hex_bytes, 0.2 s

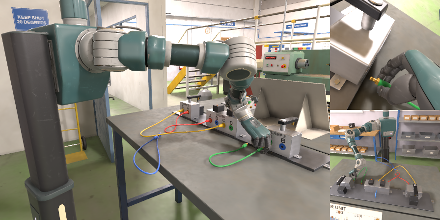R 383 388 802, 14 98 13, 54 4 -84, 8, tips 15 36 124, 24 59 125, 6 59 125, -10 42 57, -22 41 51. Base. Camera 415, -1 26 97, 100 2 0

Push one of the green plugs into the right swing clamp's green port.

7CB8177A78A68C3864FFF800800800800800800800800800800800800800800800800800800
